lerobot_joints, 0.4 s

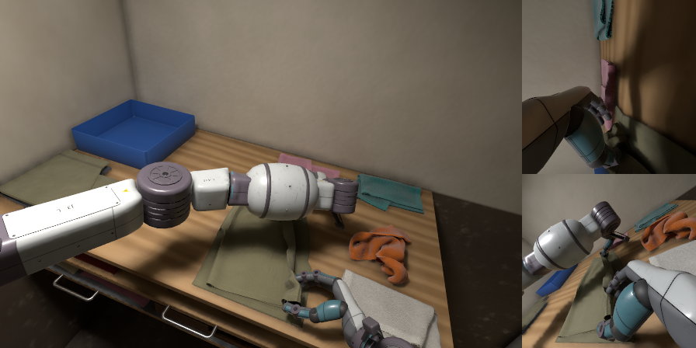R joints 55 79 -36 118 134 -29 15, 616 -235 44, -16 91 -37, 99 14 -9, 60, tips 21 18 154, 30 98 155, 5 99 155. L joints 117 -11 -95 40 27 -96 31, 964 -52 44, -2 84 -54, -100 -2 0, 60, tips 21 -17 153, 30 -98 154, 6 -98 154. Torso joints 366. Base. Camera 188 -336 683, 72 38 -58, 52 -85 9
{"right_j1.pos": 55.1, "right_j2.pos": 79.1, "right_j3.pos": -36.5, "right_j4.pos": 117.6, "right_j5.pos": 133.9, "right_j6.pos": -29.2, "right_j7.pos": 15.2, "right_grip.pos": 51, "right_thumb_x.pos": 21.3, "right_thumb_y.pos": 17.7, "right_thumb_z.pos": 153.5, "right_index_x.pos": 30.0, "right_index_y.pos": 98.3, "right_index_z.pos": 154.5, "right_middle_x.pos": 5.5, "right_middle_y.pos": 98.6, "right_middle_z.pos": 154.7, "left_j1.pos": 117.4, "left_j2.pos": -10.5, "left_j3.pos": -94.7, "left_j4.pos": 40.1, "left_j5.pos": 27.0, "left_j6.pos": -96.3, "left_j7.pos": 30.8, "left_grip.pos": 51, "left_thumb_x.pos": 21.5, "left_thumb_y.pos": -17.4, "left_thumb_z.pos": 153.0, "left_index_x.pos": 30.0, "left_index_y.pos": -98.4, "left_index_z.pos": 154.1, "left_middle_x.pos": 5.6, "left_middle_y.pos": -98.0, "left_middle_z.pos": 154.4, "t1.pos": 366.5, "forward.pos": 0.0, "left.pos": 0.0, "turn_left.pos": 0.0}

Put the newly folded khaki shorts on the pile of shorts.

{"right_j1.pos": 55.0, "right_j2.pos": 79.2, "right_j3.pos": -36.3, "right_j4.pos": 117.5, "right_j5.pos": 134.2, "right_j6.pos": -29.3, "right_j7.pos": 14.8, "right_grip.pos": 51, "right_thumb_x.pos": 21.4, "right_thumb_y.pos": 17.8, "right_thumb_z.pos": 153.5, "right_index_x.pos": 30.1, "right_index_y.pos": 98.2, "right_index_z.pos": 154.6, "right_middle_x.pos": 5.5, "right_middle_y.pos": 98.5, "right_middle_z.pos": 154.7, "left_j1.pos": 117.3, "left_j2.pos": -10.8, "left_j3.pos": -94.7, "left_j4.pos": 39.8, "left_j5.pos": 26.9, "left_j6.pos": -96.3, "left_j7.pos": 30.8, "left_grip.pos": 51, "left_thumb_x.pos": 21.7, "left_thumb_y.pos": -16.8, "left_thumb_z.pos": 153.0, "left_index_x.pos": 30.1, "left_index_y.pos": -98.5, "left_index_z.pos": 154.1, "left_middle_x.pos": 5.6, "left_middle_y.pos": -98.1, "left_middle_z.pos": 154.4, "t1.pos": 366.5, "forward.pos": 0.0, "left.pos": 0.0, "turn_left.pos": 0.0}
